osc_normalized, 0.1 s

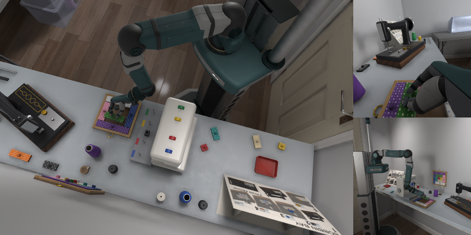R 570 -95 65, 65 38 -66, 51 -86 1, 3, tips 16 33 124, 16 58 126, 7 44 67. Base. Camera 543 374 1141, -21 -26 -94, -85 53 5

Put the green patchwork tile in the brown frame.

[0.008, 0.008, -0.030, -0.001, 0.006, 0.004, 1.00, 0.000, 0.000, 0.000, 0.000, 0.000, 0.000, 0.000, 0.000, 0.000, 0.000, 0.000, 0.000]
